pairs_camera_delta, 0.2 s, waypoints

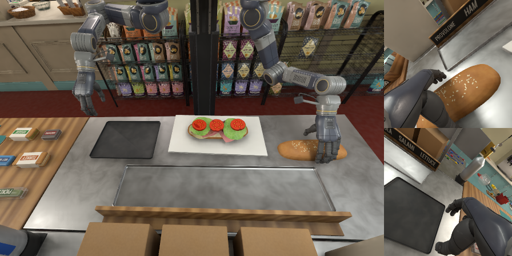R -388 -91 735, 5 67 74, -14 74 -66, 71, tips 15 4 124, 24 89 125, 7 89 125, -10 40 66, -21 39 59. L 474 74 703, 6 67 74, 5 -74 67, 96, tips 15 19 119, 21 -112 121, 4 -113 122, -13 -113 118, -28 -110 98. Base. Camera 617, -5 -67 -74

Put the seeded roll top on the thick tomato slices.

R: position x=+0 y=+0 z=+0 grip=+1 thumb thumb_x=+0 thumb_y=+0 thumb_z=+0 index index_x=+0 index_y=+0 index_z=+0 middle middle_x=+0 middle_y=+0 middle_z=+0 ring ring_x=+0 ring_y=+0 ring_z=-1 little little_x=+0 little_y=+0 little_z=+0 | L: position x=-1 y=+2 z=+3 rotation rx=+0.0 ry=+0.2 rz=+0.1 thumb thumb_x=+0 thumb_y=+0 thumb_z=+0 index index_x=+0 index_y=+0 index_z=+0 middle middle_x=+0 middle_y=+0 middle_z=+0 ring ring_x=+0 ring_y=+0 ring_z=+0 little little_x=+0 little_y=+0 little_z=+0 | base forward=+0 left=+0 turn_left=+0.0
